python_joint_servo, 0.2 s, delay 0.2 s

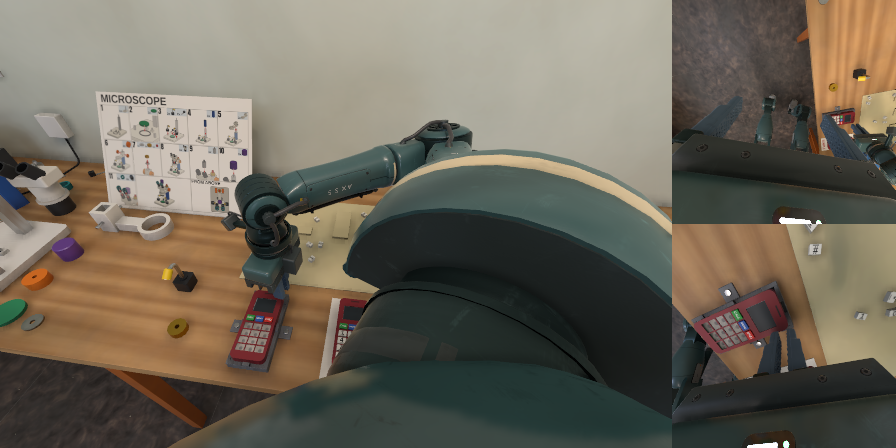R joints 52 69 -66 131 -107 89 43, 325 -265 839, 0 0 -100, 28 -96 0, 10. L joints 121 24 -98 83 -63 98 -122, 471 97 1120, 0 0 -100, 0 -100 0, 110. Torso joints 352. Base. Head -57 43. Camera 74 -69 1285, 40 -61 -68, -84 -55 0
right.servo_j([0.908, 1.212, -1.152, 2.290, -1.874, 1.555, 0.746])
right.gripper.move(0.010)
left.servo_j([2.114, 0.423, -1.717, 1.441, -1.091, 1.717, -2.124])
left.gripper.move(0.110)
torso.move(0.352)
base.move(0.000, 0.000, 0.000)
head.move(-0.993, 0.751)

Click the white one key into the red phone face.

right.servo_j([0.852, 1.452, -1.094, 2.097, -1.759, 1.402, 0.694])
right.gripper.move(0.023)
head.move(-0.992, 0.750)
